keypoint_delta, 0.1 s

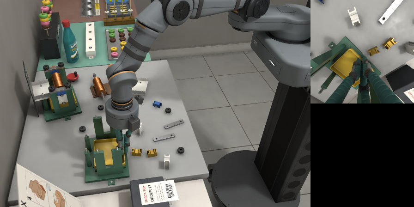R -112 793 712, -6 100 -2, 98 6 17, 6. Base. Camera 821, 0 64 77, 100 0 0

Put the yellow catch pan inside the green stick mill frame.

R497503499512502503500500501
